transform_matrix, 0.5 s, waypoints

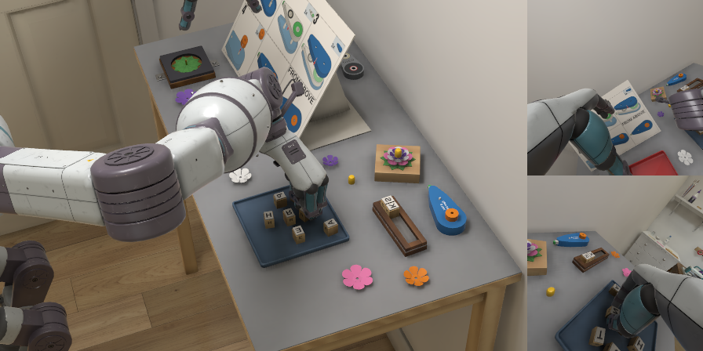R 697 -379 883, 0 0 -100, 24 -97 0, 3, tips 22 41 153, 24 74 155, 8 54 91. L 655 -93 1175, 0 0 -100, -100 0 0, 119, tips 21 14 152, 30 -130 154, 6 -130 154. Camera 249 -1469 2117, 23 68 -70, 92 -38 -6
right matrix: 0.972 0.235 0.002 0.697 0.235 -0.972 0.000 -0.379 0.002 0.000 -1.000 0.883; gripper: 0.003; thumb: 0.022 0.041 0.153; index: 0.024 0.074 0.155; middle: 0.008 0.054 0.091
left matrix: 0.001 -1.000 -0.001 0.655 -1.000 -0.001 0.000 -0.093 0.000 0.001 -1.000 1.175; gripper: 0.119; thumb: 0.021 0.014 0.152; index: 0.030 -0.130 0.154; middle: 0.006 -0.130 0.154

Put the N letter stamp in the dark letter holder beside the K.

right matrix: 0.972 0.234 0.003 0.698 0.234 -0.972 -0.001 -0.379 0.003 0.002 -1.000 0.897; gripper: 0.000; thumb: 0.022 0.055 0.149; index: 0.026 0.061 0.151; middle: 0.009 0.054 0.083
left matrix: 0.002 -1.000 -0.001 0.655 -1.000 -0.002 0.000 -0.093 0.000 0.001 -1.000 1.175
